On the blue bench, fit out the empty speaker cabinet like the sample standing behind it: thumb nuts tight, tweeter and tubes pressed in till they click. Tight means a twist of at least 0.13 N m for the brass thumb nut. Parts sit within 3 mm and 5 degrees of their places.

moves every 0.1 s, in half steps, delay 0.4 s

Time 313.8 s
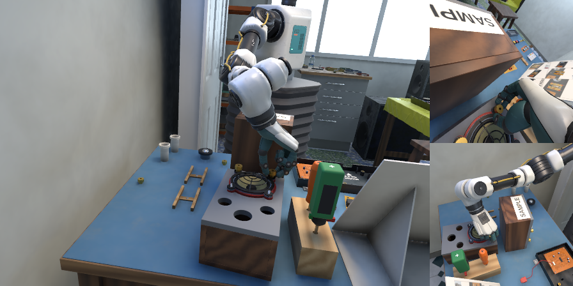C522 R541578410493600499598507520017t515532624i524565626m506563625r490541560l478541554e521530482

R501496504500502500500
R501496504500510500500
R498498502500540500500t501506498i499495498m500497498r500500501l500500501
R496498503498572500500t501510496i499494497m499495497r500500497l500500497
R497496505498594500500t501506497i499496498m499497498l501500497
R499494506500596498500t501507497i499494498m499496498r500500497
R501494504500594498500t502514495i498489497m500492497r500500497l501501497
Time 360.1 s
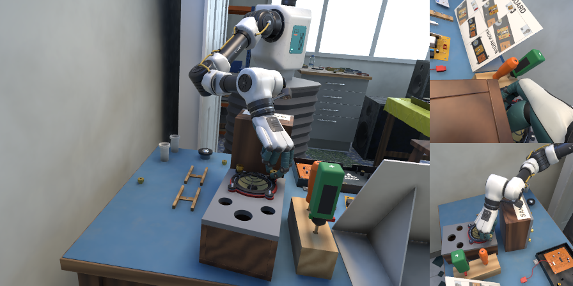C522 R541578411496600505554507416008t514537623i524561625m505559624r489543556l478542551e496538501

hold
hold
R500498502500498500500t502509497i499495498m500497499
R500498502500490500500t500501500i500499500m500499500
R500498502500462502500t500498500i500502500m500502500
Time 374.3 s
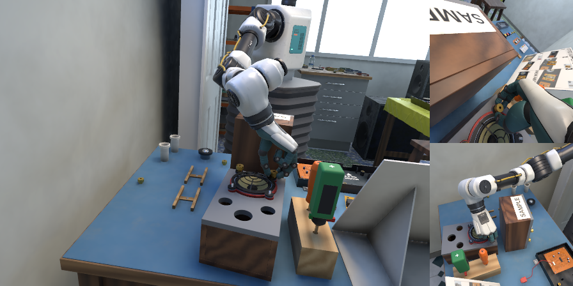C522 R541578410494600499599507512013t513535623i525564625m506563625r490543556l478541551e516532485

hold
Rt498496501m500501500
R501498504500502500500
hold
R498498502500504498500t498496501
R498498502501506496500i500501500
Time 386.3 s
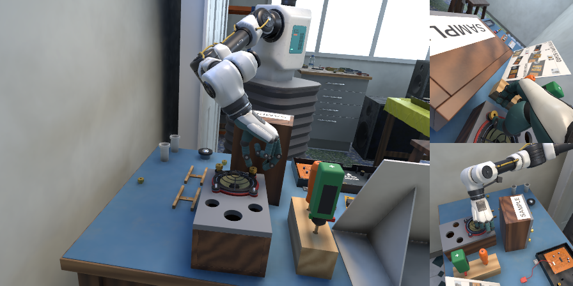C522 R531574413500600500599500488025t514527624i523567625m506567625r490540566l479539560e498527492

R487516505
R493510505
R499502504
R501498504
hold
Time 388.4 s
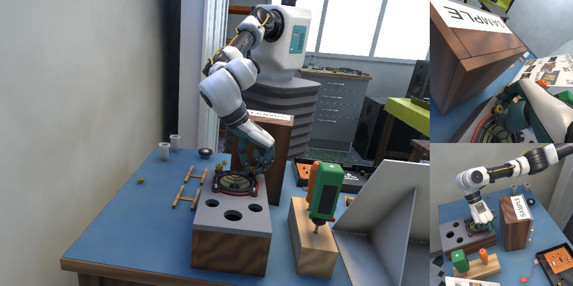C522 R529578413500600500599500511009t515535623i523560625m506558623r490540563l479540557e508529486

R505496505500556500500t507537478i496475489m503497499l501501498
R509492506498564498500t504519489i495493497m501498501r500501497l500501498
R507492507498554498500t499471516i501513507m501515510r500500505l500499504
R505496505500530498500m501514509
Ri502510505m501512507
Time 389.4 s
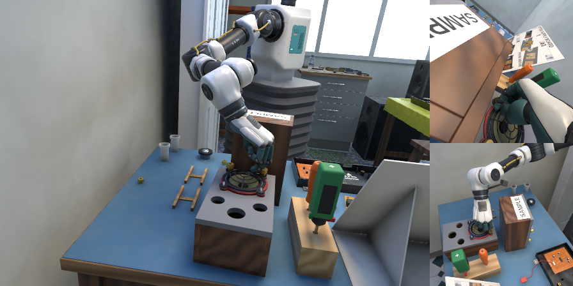C522 R530578413500600500594500467000t516564612i523551623m505547621r490540563l479539557e490525497

Rt497470513
Rt497468513i503510501m501514504
Rt496462513i503517501m500522504
Rt496463511m500515502
Rt496470508i502514502
R502502502t498483503i502513504m501502501
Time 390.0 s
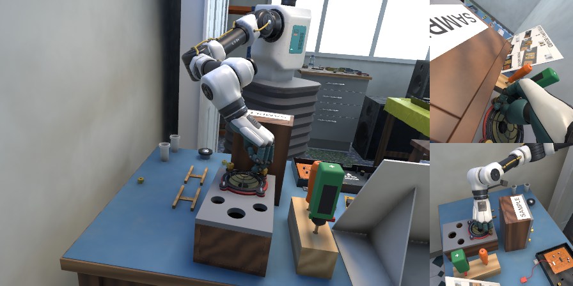C522 R530577413500600500594500466000t516563613i524551623m505550622r490540566l479539559e490525497

Rt498486501i501513505m501498500
Rt498489500i500514505
Ri499515505
Rt500499499i499516504m500499500
Rt501504499i499517504
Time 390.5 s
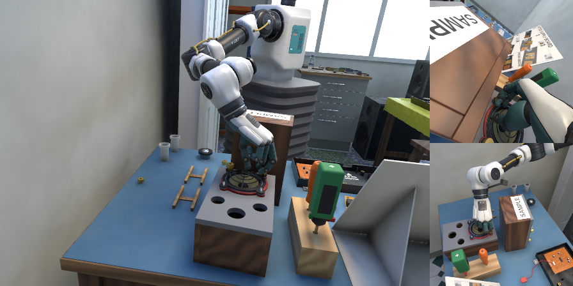C522 R529577414500600500594500466016t515532625i525558621m505569625r490540566l479539559e489525497

Rt501505500i499517504
Ri500514503
Rt501503500i499513502
Ri500511501m501499500
Rt500501500i500511501
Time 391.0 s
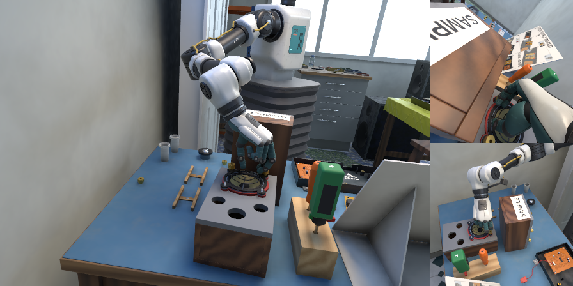C522 R529577414500600500594500467027t514523625i523564625m506567625r490540566l479539559e489525497

hold
Ri501511500
Ri501510500
R504502499
R504498499i502510501
R506488499
R512474498500496502500m499499501
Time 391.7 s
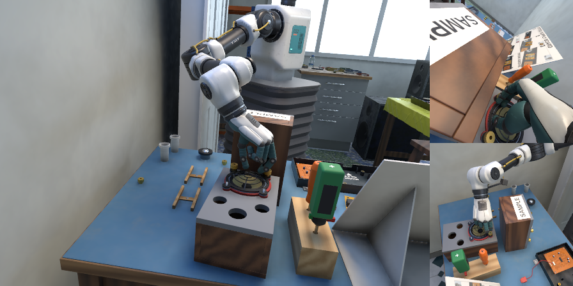C522 R529577414500600500594500467024t515528625i523567627m507566625r490540566l479539559e489524497

R522464498500488500500m499499500
R534470497500476500500i501505500m499500500
R542488498500470500500i500496500
R538506499500472500500i499491499m500501500
R528514499500480500500
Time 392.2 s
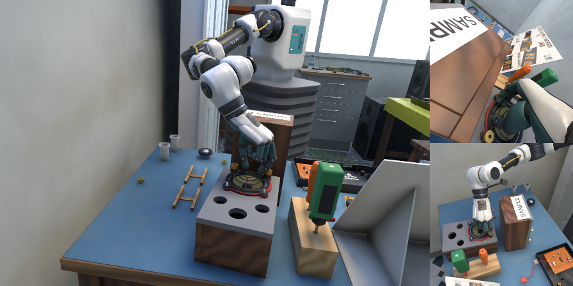C522 R530576413500600500594500467026t515528625i524571626m507566625r490540566l479539559e489524497

R515510501i499495499
R505502503
hold
hold
R502504502
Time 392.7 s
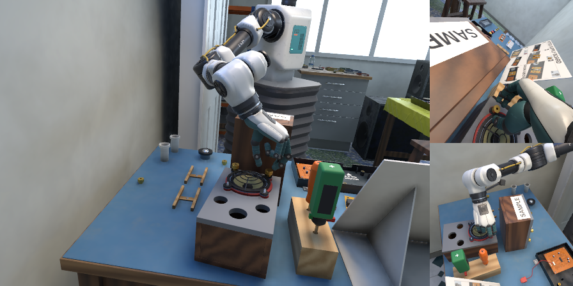C522 R538574412500600500599500486025t515528625i524569626m506566625r490540566l479539559e501530491

R502512502
R504516501
R502514500
hold
hold
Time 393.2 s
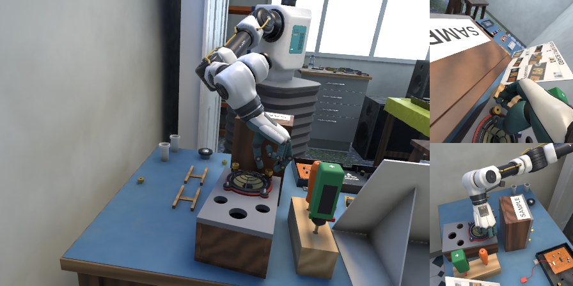C522 R538575412500600500599500487024t515528625i524567625m506566625r490540566l479539559e502531491

Rt499499500
R500502502500498500500
Rt499498500
hold
R502502502
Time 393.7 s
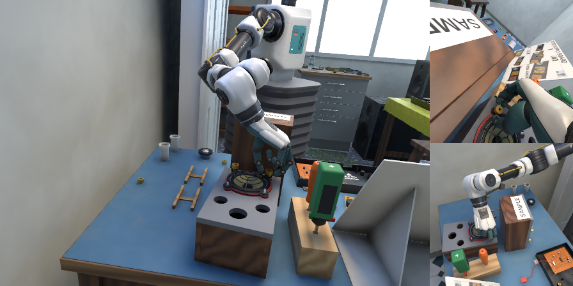C522 R539577412500600500599500487023t515528625i524567625m506566625r490540566l479539559e504532490

R500502502500486500500t499499500i500498500m500499500
R500502500500460500500
R502502500500452500500
hold
R503502504500488500500t496497501
R499500504
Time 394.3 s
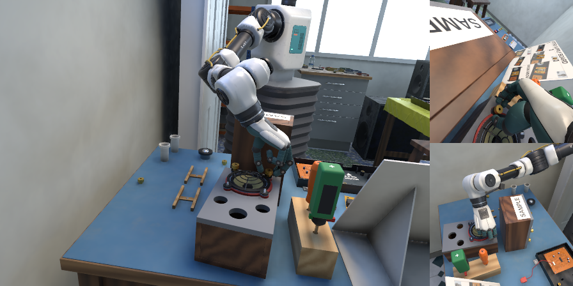C522 R538578412499600500600501490023t516529624i524566625m506566625r490540566l479539559e505532490

Rt496496501
Rt496495501
Rt498501501i500495500m500495500
R500502502t499502501
R502504500i500494500m500495500
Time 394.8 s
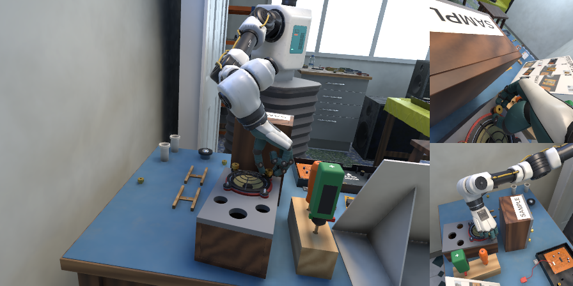C522 R539578412500600500599501512019t516531624i524565625m506566625r490540566l479539559e514531485

R502502502502502500500t500501501i500499500
Rt501515494i498490496m500492496r500500499l500500499
R500502502500502500500t503531485i497483493m499485492r500500497l500500497
R500502502500506500500t504536480i497480491m499484490l501500497
R500498502498526500500t504533483i497482492m499486493r500500497
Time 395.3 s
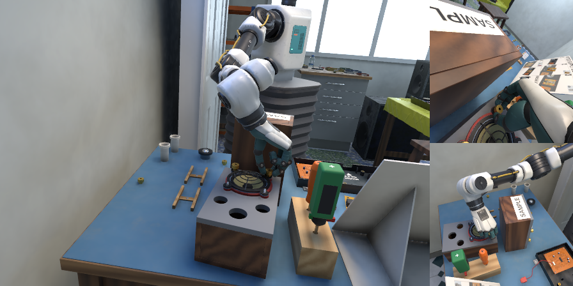C522 R539578411500600500599500512012t516534624i524561626m506561626r490540566l479539559e514531484

R503498504498548500500i496481492m500485493r500500497l501501498
R505498505500562500500i494481492m501489495l501501498
R505498505500562498500t505529485i495483493r500500497l500500498
R507498503500542498500t506525488i495485494m501491495r500500497l500500498
R507498503500520500500t506523490i496486495m500493496l500500498
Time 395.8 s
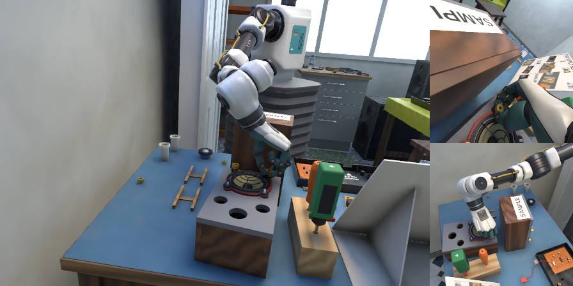C522 R538579411499600500600501505004t515538623i526559625m504555622r490540563l479539556e512531486

Rt506520492i496487496m500494497r500501497l500501498
Rt505518493i496489496m500495498l500501498
R505498505t505516494i497489496m500496498
Rt505515495i497491497r499501499l500501499
Rt505514495m500496498
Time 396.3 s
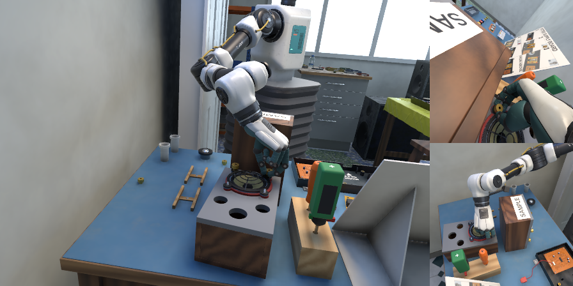C522 R538578411500600500595501468004t512538623i525560625m506555623r490540559l479540553e498532494

R505500503500514500500r499502499
R503500504500542500500t506516494
R505500505500548498500t506518493i498489496m500495498
R505498505500532498500t507520492i498488496m500493497
Rt508521491i497488495m500491496
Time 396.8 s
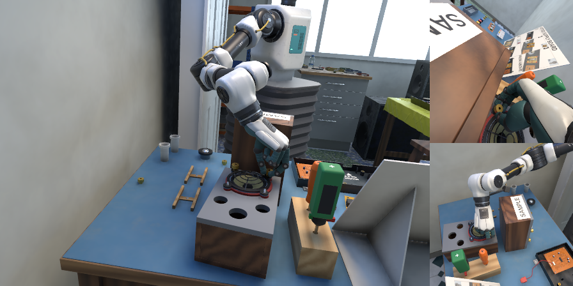C522 R538578411499600500595501467006t512537623i524560626m506556623r490541557l478542551e498532495

R505498503i497489496
Rt509521492
Rt507516494i498492497m499494497
Rt503505498i499497499m500498499
Rt500499500i500501500m500501500
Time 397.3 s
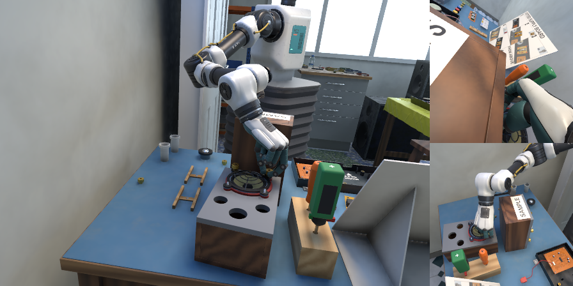C522 R538578412500600500584500446005t510538623i525559625m506556624r490543556l478542551e492530499

Rt500497500i500503500m501503500
R503498504500498500500t500495500i500505500m500505500
hold
R503498504500492500500i500503500m500503500
R500498502500466500500t501497501
R498498500500436500500
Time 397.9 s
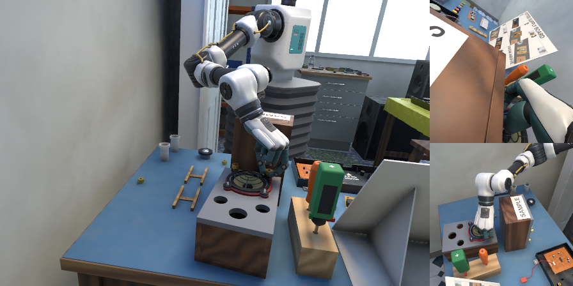C522 R539578412500600500584500446009t509535622i525561625m506558624r490543556l478542551e491530499

R500500498500416500500t501497501
R500500498500410500500
R504500499502424500500t498496501
R504500501502454500500t497495501
R503500504t496495501
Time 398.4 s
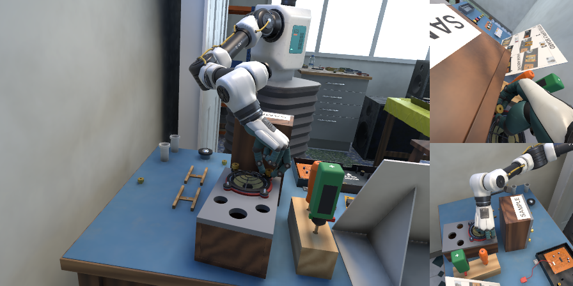C522 R538578412500600500596500470015t512533622i525565625m507562624r490543556l478542551e496532495

Rt495495501
hold
Rt502492502i499495500m500498501r500498510l501497509
Rt503494502m500498502
Ri499495500
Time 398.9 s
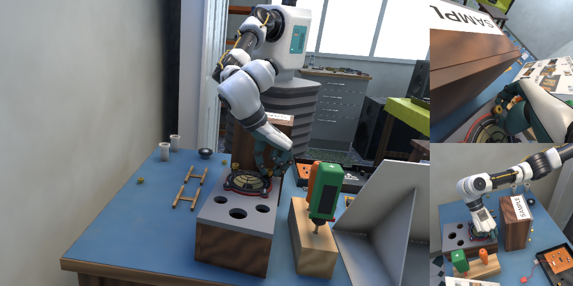C522 R539578411500600500599500512016t512533622i525565625m507562624r490543556l478542551e515530484

R496500503500502502500t503495502i500496500m500496501l500500502
R497500505500504502500t503512497i498493498m499494497r500500499l500500499
Rt505529488i497485493m499486492r500500497l501500497
R497502505500506500500t507542476i495477488m499481487
R496500503498524500500t507539477m499484490r500500497l501501497
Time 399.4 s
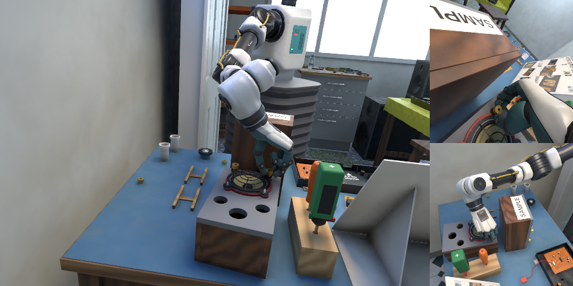C522 R539578411500600500599500513014t513532623i524560625m507561626r490541566l479539560e515530484

R499498504498546500500t507539477i495477489m499483490r500500497
R503496506500562500500t508536479i491476489m501489495l501500498
R503494507500564500500t508533482i492479491r500500497l500500498
R507496505500546500500t507529485i493479491m500491496l500500498
R506496501t509522489i496481492m503497498r500501497l500500498
